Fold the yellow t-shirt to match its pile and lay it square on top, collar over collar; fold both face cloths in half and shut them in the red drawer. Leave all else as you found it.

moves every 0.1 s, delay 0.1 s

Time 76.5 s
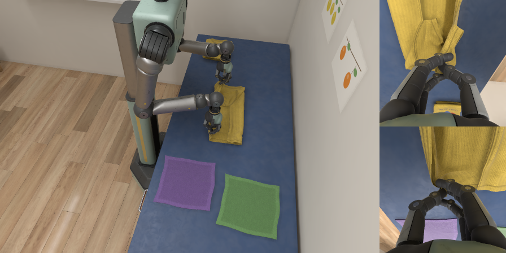C550 R535805500499600501599501484000t500499642i523496642m500514649r477496641e446757491 L552790582498600500401498516000t500500642i523511641m500484649r477507641e482758628

R509506498500500503500 L528519495501500503500
R508506498501500504500 L526521495501500503500
R507505498501500504500 L523522496501500503500
R507505498501500504500 L520522497500500504500
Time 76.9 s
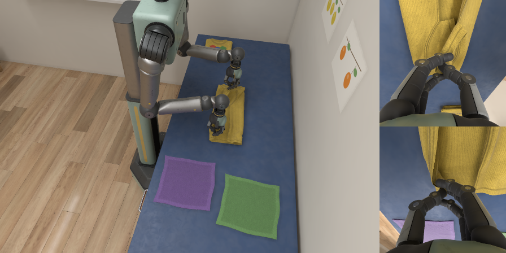C550 R539808499494600501598506484000t500499642i523496642m500514649r477496641e452758493 L565799580493600502401493516000t500500642i523511641m500484649r477507641e491759619

R505505499501500504500 L516520498500500504500t500486491
R504505500501500504500 L514517498501501504500
R503505499500500504500 L511514499501500503500
R503504499500500503500 L508511499501500502500
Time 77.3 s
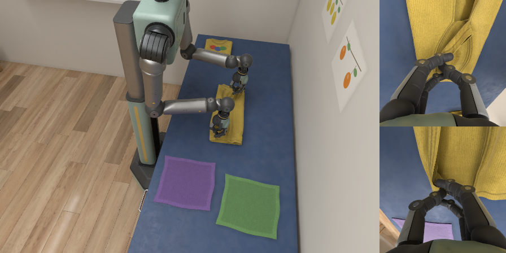C550 R542811499487599503598513484000t500499642i523496642m500514649r477496641e458759495 L573808579486599502402486516000t500500642i523511641m500484649r477507641e499758611

R501503499500500502500 L505508499
R500501500501500502500 L503505500500500501500
R500500500 L501502501
R500500500500500500500
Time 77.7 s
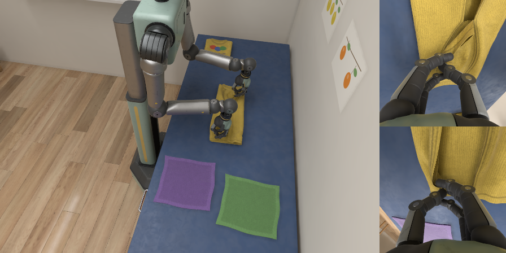C550 R543812498483599503597517484000t500499642i523496642m500514649r477496641e462759495 L576812579483599503403483516000t500500642i523511641m500484649r477507641e502757609

hold
hold
hold
hold
hold
